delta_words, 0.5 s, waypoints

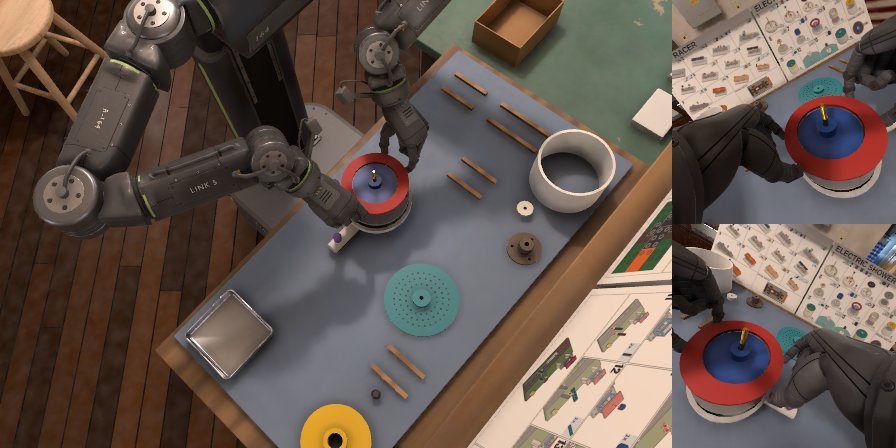R -71 939 408, 20 96 21, 73 0 -69, 26, tips 12 13 104, 13 66 105, 6 37 62, -8 34 55, -18 32 50. L 10 939 496, -20 96 -21, -73 0 68, 26, tips 12 -12 105, 13 -66 105, 5 -37 62, -8 -34 56, -18 -33 50. Base. Camera 1904, -10 92 37, 99 11 0

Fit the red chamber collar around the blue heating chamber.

R right 1 down 40 away 2 tipaway 0 close 3t505502500i501497500m500500500r500500500l500500499 L left 1 down 39 near 1 tipaway 0 close 15t505495499i502504500m500500500r500500500l500500500 B500500500
